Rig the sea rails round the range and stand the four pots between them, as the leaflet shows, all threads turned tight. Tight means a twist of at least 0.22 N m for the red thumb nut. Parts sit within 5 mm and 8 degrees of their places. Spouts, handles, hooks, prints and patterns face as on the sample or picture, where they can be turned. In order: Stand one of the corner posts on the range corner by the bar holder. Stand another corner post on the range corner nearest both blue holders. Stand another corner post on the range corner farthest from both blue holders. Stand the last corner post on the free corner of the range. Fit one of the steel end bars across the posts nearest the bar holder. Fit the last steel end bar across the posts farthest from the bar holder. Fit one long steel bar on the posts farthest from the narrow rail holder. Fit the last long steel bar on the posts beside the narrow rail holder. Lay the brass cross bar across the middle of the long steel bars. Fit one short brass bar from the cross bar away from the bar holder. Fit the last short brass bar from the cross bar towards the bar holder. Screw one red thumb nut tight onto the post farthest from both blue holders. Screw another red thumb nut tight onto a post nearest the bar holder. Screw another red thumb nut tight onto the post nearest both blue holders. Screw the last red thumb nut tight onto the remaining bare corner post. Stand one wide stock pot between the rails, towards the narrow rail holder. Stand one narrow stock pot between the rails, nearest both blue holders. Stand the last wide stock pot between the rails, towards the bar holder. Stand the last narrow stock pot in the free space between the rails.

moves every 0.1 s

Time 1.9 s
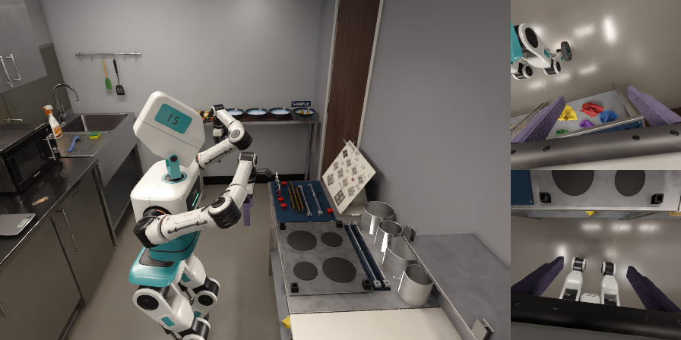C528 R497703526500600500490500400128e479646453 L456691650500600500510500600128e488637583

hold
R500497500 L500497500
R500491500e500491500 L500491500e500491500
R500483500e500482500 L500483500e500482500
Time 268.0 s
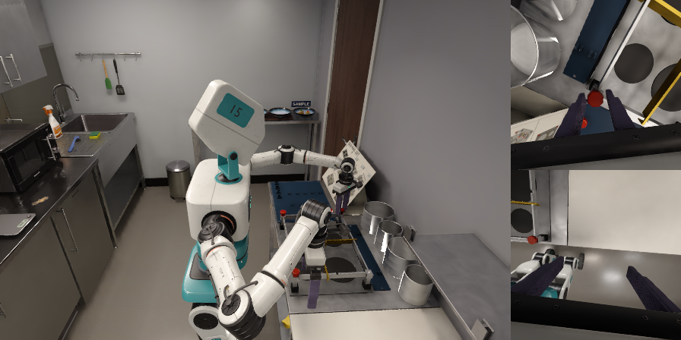C528 R542685413500600500498500400128e496650363 L613736576500600500428500430041e542665598

L500500501500448500500
L500500500500448500500
L500500500500448500500
L500500500500447500500
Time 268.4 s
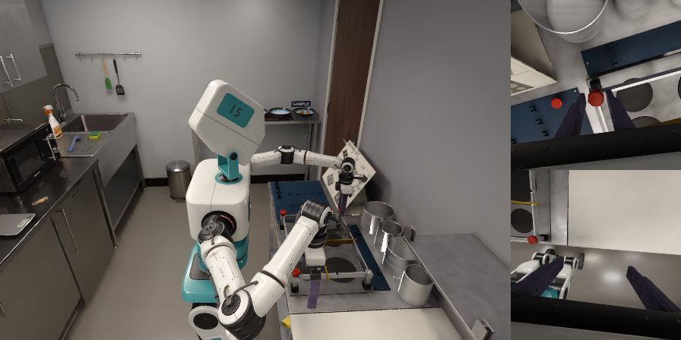C528 R542685413500600500498500400128e496650363 L614736576500600500500500400041e542665598

L500500499500447500500
L500500499500448500500
L500500500500448500500
L500501500500448500500
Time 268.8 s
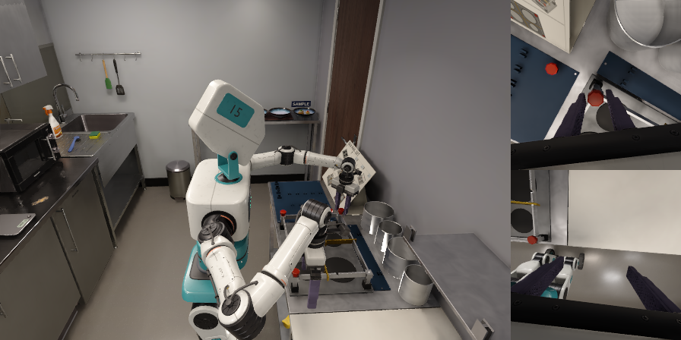C528 R542685413500600500498500400128e496650363 L614736576500600500573500431041e542666598

L500501500500448500500
L500500500501448500500
L500499500501448500500
L500500500500448499500
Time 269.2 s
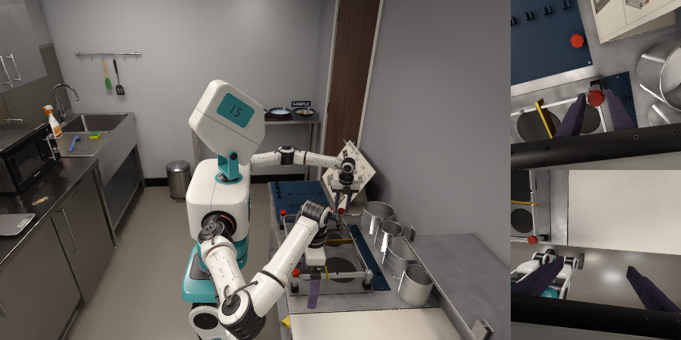C528 R542685413500600500498500400128e496650363 L614736576500600500600500504041e542666598

L500500500500451499460
L500500500500468500500
L500500500500486500500
hold
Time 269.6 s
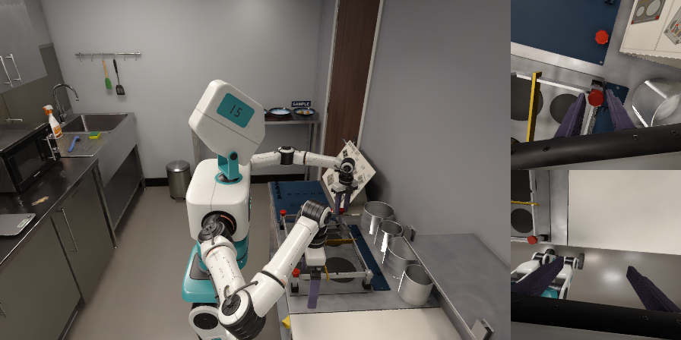C528 R543685413500600500498500400128e496650363 L614736576500600501590499543041e542667598

hold
hold
hold
hold
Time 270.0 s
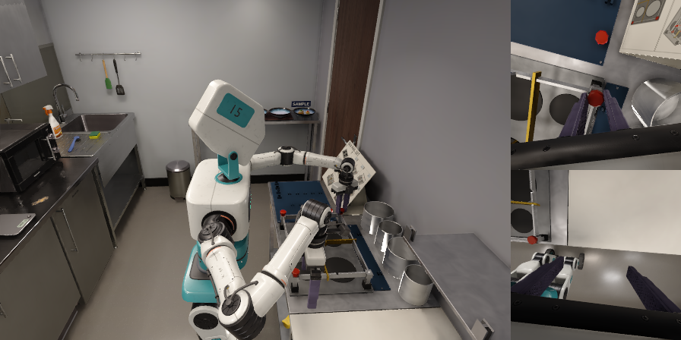C528 R543685413500600500498500400128e496650363 L614736576501600501590499543031e542667599

hold
hold
L500500500500521501500
L500500500500542501500
L500500499500551500500
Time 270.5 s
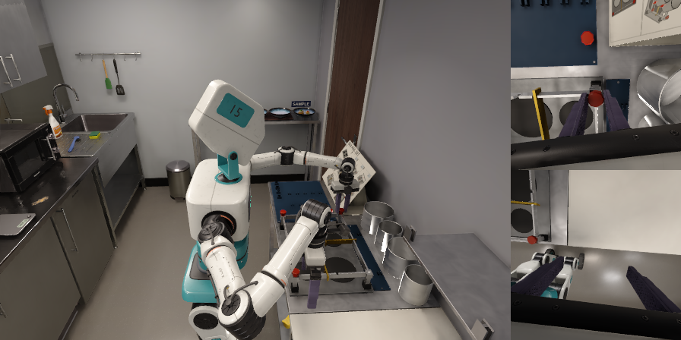C528 R542685413500600500498500400128e496650363 L614736576500600500599500516032e542667598

L500500499500551500500
L500500500500552500500
L500500500500552500500
L500500500500552500500
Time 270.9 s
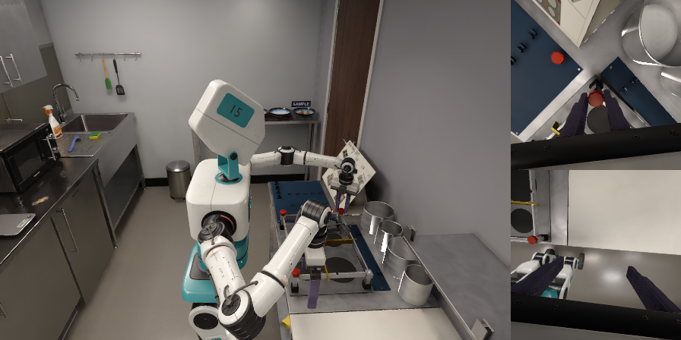C528 R542685413500600500498500400128e496650363 L614736576500600500583500445032e542666598

L500500500500552500500
L500500500500552500500
L500500499500552500500
L500500500500552500500e501496500
